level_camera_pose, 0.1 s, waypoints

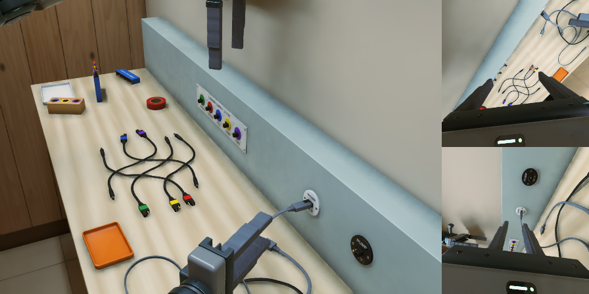R 69 492 571, 57 0 82, 0 100 0, 40. L 14 298 902, 0 100 0, -34 0 -94, 128. Camera 617, 0 50 86, 100 0 0
R517623393557500582500600500040 L504575476500600500466500406128

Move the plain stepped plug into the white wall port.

done
